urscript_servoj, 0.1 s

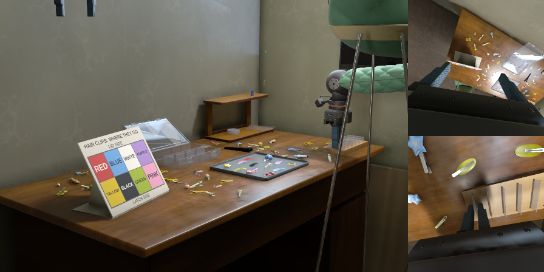R joints -35 37 27 102 45 -82 1, 339 -720 31, 0 0 -100, -23 -97 0, 10. L joints 87 24 -87 87 -93 91 -117, 849 -6 470, 0 0 -100, 0 -100 0, 110. Torso joints 903. Base. Camera -112 1153 450, 45 -87 -20, -89 -46 0
servoj([-0.6039, 0.6521, 0.4650, 1.7855, 0.7889, -1.4240, 0.0091]) # right
rq_move(232) # right
servoj([1.5116, 0.4117, -1.5202, 1.5107, -1.6305, 1.5913, -2.0443]) # left
rq_move(0) # left
set_torso([0.903])
set_base([0.000, 0.000, 0.0000])

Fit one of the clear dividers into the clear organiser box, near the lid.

rq_move(255) # right
set_base([0.000, 0.000, 0.0003])
